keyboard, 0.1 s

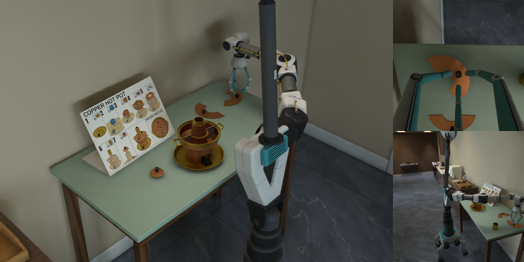R 215 1399 2366, 0 100 0, 29 0 -96, 40, tips 0 -27 199, 23 13 200, -23 13 200. Base. Camera 1449, 0 58 82, 100 0 0

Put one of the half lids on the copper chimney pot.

> f6 s1 x6 thumb 0 2 0 index -2 -1 0 middle 2 -1 0
